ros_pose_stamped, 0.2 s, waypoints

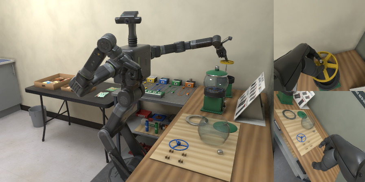R 261 -507 404, 0 0 -100, 88 48 0, 36, tips 15 12 125, 15 81 126, 6 44 74, -10 41 66, -21 39 60. L 550 649 321, 42 6 -90, 14 -99 0, 6, tips 15 -32 124, 16 -61 124, 7 -45 62, -10 -43 56, -22 -42 51. Base. Camera 742 -1371 718, -44 83 -33, 89 46 -2
right_pose: {position: {x: 0.2607, y: -0.5070, z: 0.4044}, orientation: {x: -0.510, y: -0.860, z: -0.001, w: 0.000}}
right_gripper: {position: 0.0358}
right_thumb: {thumb_x: 0.0150, thumb_y: 0.0118, thumb_z: 0.1247}
right_index: {index_x: 0.0154, index_y: 0.0814, index_z: 0.1258}
right_middle: {middle_x: 0.0063, middle_y: 0.0437, middle_z: 0.0740}
right_ring: {ring_x: -0.0096, ring_y: 0.0405, ring_z: 0.0659}
right_little: {little_x: -0.0209, little_y: 0.0387, little_z: 0.0598}
left_pose: {position: {x: 0.5499, y: 0.6494, z: 0.3213}, orientation: {x: -0.973, y: -0.070, z: -0.218, w: 0.015}}
left_gripper: {position: 0.0060}
left_thumb: {thumb_x: 0.0153, thumb_y: -0.0320, thumb_z: 0.1239}
left_index: {index_x: 0.0156, index_y: -0.0611, index_z: 0.1242}
left_middle: {middle_x: 0.0066, middle_y: -0.0450, middle_z: 0.0623}
left_ring: {ring_x: -0.0100, ring_y: -0.0432, ring_z: 0.0557}
left_little: {little_x: -0.0219, little_y: -0.0417, little_z: 0.0510}
base: {forward: 0.0000, left: 0.0000, turn_left: 0.000}

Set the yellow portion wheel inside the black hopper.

right_pose: {position: {x: 0.2606, y: -0.5070, z: 0.4043}, orientation: {x: -0.510, y: -0.860, z: -0.001, w: 0.001}}
right_gripper: {position: 0.0357}
right_thumb: {thumb_x: 0.0157, thumb_y: 0.0111, thumb_z: 0.1247}
right_middle: {middle_x: 0.0063, middle_y: 0.0437, middle_z: 0.0739}
right_ring: {ring_x: -0.0097, ring_y: 0.0409, ring_z: 0.0658}
right_little: {little_x: -0.0206, little_y: 0.0386, little_z: 0.0599}
left_pose: {position: {x: 0.5502, y: 0.6493, z: 0.2795}, orientation: {x: -0.973, y: -0.069, z: -0.218, w: 0.014}}
left_gripper: {position: 0.0000}
left_thumb: {thumb_x: 0.0189, thumb_y: -0.0574, thumb_z: 0.1138}
left_index: {index_x: 0.0206, index_y: -0.0373, index_z: 0.1134}
left_middle: {middle_x: 0.0065, middle_y: -0.0451, middle_z: 0.0623}
left_ring: {ring_x: -0.0104, ring_y: -0.0428, ring_z: 0.0556}
left_little: {little_x: -0.0212, little_y: -0.0409, little_z: 0.0518}
base: {forward: 0.0000, left: 0.0001, turn_left: 0.000}
